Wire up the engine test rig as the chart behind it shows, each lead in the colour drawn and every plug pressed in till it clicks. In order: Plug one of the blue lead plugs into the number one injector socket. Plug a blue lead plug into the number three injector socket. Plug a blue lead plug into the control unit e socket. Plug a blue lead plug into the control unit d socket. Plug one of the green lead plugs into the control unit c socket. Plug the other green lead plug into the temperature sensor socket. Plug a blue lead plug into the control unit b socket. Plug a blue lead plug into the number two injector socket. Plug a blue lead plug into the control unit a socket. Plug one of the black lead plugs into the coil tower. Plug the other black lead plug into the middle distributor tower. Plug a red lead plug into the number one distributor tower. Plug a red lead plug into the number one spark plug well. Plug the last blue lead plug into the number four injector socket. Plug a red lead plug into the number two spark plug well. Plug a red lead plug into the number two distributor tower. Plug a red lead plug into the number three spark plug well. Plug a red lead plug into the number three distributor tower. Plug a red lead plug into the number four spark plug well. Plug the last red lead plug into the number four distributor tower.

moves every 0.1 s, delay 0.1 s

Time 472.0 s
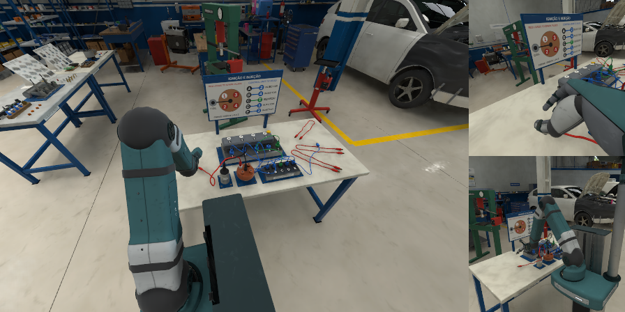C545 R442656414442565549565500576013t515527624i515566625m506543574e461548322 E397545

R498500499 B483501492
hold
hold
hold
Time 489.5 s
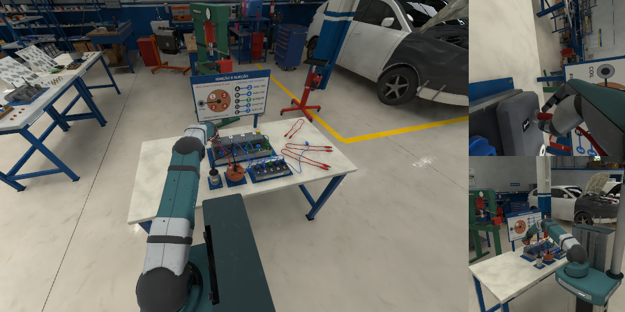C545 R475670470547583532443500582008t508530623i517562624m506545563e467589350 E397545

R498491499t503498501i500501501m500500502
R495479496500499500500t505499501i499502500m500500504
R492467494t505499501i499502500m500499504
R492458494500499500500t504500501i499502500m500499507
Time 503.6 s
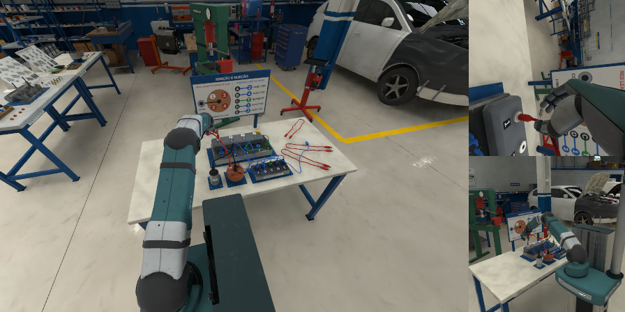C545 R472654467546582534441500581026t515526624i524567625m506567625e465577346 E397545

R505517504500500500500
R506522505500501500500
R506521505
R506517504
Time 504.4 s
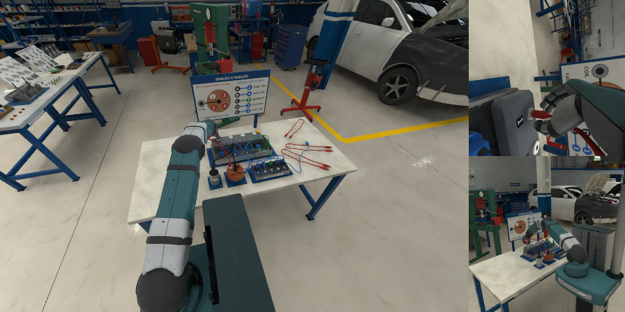C545 R476667470547582532443500582026t515526624i524567625m506567625e467587350 E397545

hold
R500500500
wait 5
Rt500504500i500495500m500495500
hold
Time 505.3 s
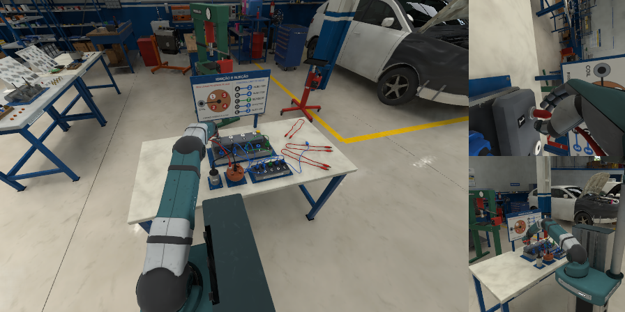C545 R476668470547582533443500582024t515527624i524566625m506566625e467588350 E397545

Ri500495500m500495500
Rt500503500i500495500m500495500
Rt500503500i500495500m500495500
Rt499503500i500495500m500495500
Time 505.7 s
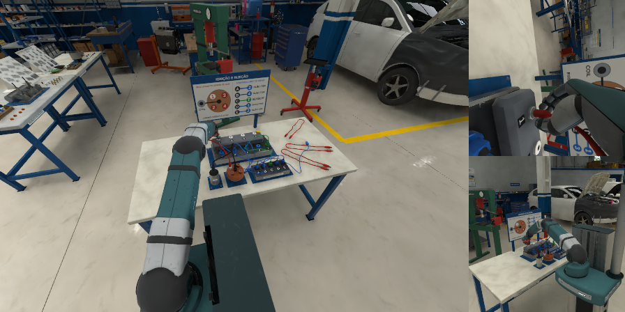C545 R476668470547582533443500582014t516531624i524561626m506560625e467588350 E397545

Rt499503500i499500500m500495500
Rt500499500m500495500
Rt500501500i499497499m500499499
Rt501512497i499491498m499495497
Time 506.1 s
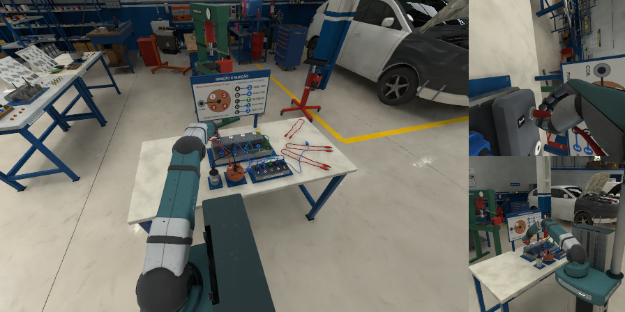C545 R476668470547582533443500582011t515532624i524560626m507555626e467588350 E397545

Rt502522492i498487495m499491494
Rt502522492i498487496m499490495
Rt502522491i497486495m499490495
Rt502522491
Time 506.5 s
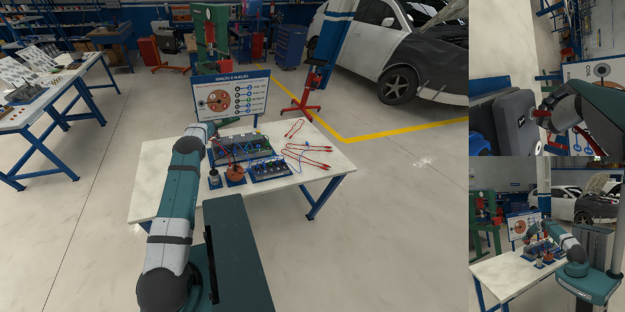C545 R476668470547582533443500582006t515535624i525558626m505553624e467588350 E397545

Rt502523491i497485494
Ri497484494
hold
Rt503526489i496483493m500490495
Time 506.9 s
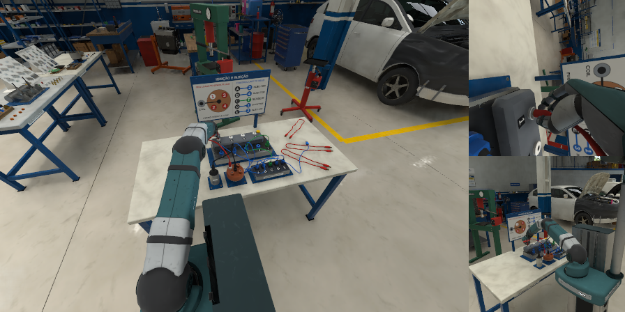C545 R476668470547582533443500582005t515535624i525558626m505553624e467588350 E397545

Rt504529487i495481492m500489494
hold
R500501500
R500503500
R501504500
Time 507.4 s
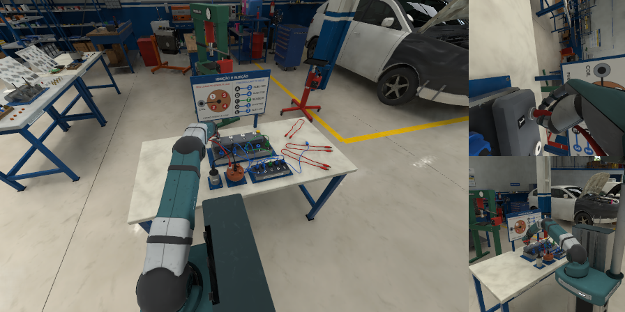C545 R476668471547582533443500582004t514536624i524559626m504551624e467588350 E397545

R501506500
R501508500
R501510500
R501511500
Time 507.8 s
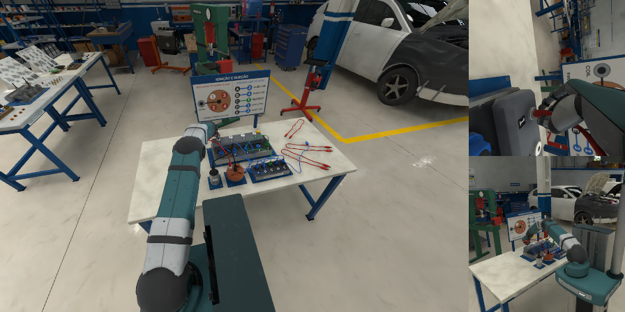C545 R476668471547582533443499582004t514536623i524558626m504551624e467588351 E397545

R501513500
R501515499
R501516499i497482493m502489494
R501516499
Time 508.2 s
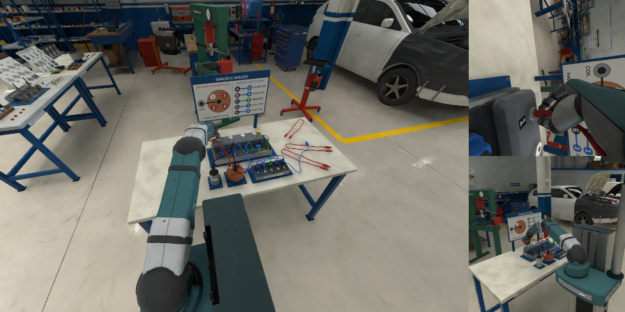C545 R476668471547581534443498582004t513536623i524558626m504551624e467589351 E397545

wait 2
R500516497
hold
R500517498
R501517498
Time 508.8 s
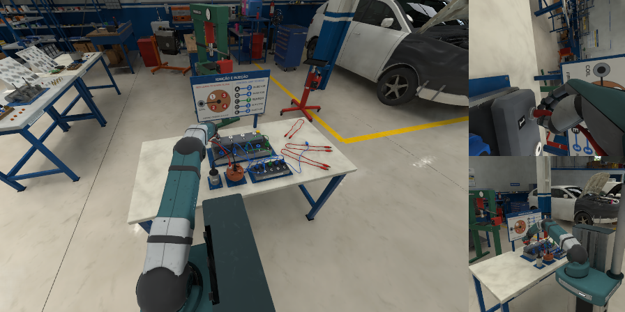C545 R476668472547581534443498582003t514535624i526557625m508550623e467589351 E397545

R501518498
R502519498
R501520499
R502520498
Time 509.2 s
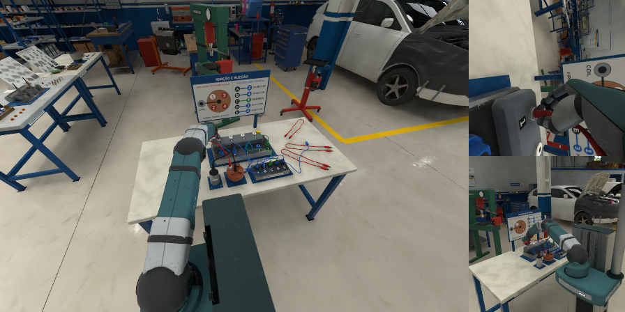C545 R476669472547581534443498582003t513535624i526556625m508550623e467590352 E397545

R502521498
hold
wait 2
R501511499498500500500t503516495i497493498m499496498
R500502500500500500500t501500500i500500501m500499500
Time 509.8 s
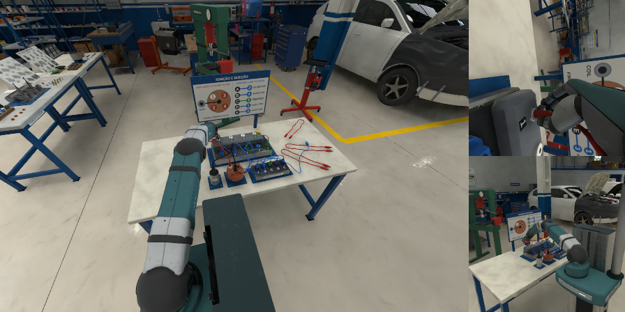C545 R476669472547581534443498582003t513534624i526555625m508549623e467590352 E397545

R500501500t500498500i500502500m500502500
R500500499t500496500i501504499m501504500
Rt501492499i501509499m501516501
Rt502492500i501511499m501516501
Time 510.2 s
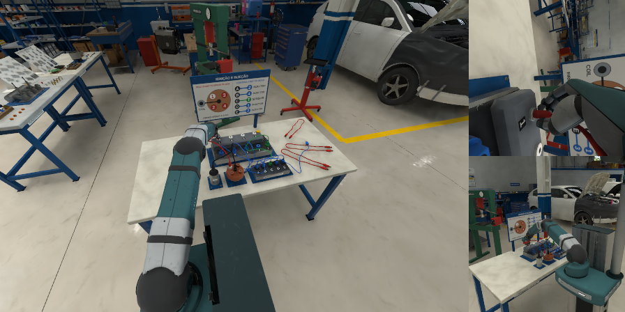C545 R476669471547581534443498582010t513531624i526559625m508552623e467589351 E397545

R498498499t502497500i498507500m499515501
R498493499i498502500m498505501
R495479497500499500500
R493466494i499499501
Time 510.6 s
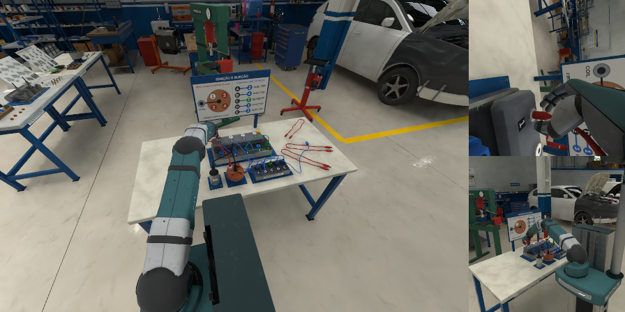C545 R476667471547581535443498582027t515526624i525567625m507568625e467586350 E397545

R492458494500499500500
R494461495
R497475497t500501501
hold
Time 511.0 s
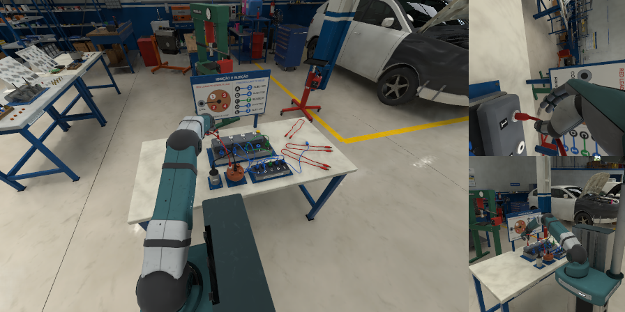C545 R473653469546581535442498581026t515526624i524567626m507567625e466578346 E397545

hold
hold
R500500500
hold
R489493496500498500500t500501499
